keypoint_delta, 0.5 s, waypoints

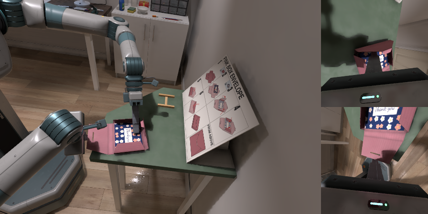R -221 584 394, -11 87 49, 18 50 -85, 0. L -29 590 455, 11 85 -52, 17 -53 -83, 0. Base. Camera 611, 9 70 71, 99 -12 0

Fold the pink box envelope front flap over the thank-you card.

R532466506501501500501501500 L499507499501500499500504507
